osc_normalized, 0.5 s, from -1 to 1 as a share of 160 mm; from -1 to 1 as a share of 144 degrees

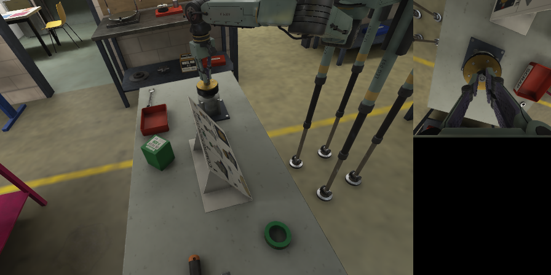R 736 -146 192, 0 0 -100, 98 18 0, 14. Base. Camera 984 651 638, -18 -70 -69, -93 35 -11

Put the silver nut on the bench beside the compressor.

[0.003, -0.001, 0.000, 0.000, 0.000, -0.017, 0.51, 0.000, 0.000, 0.000]
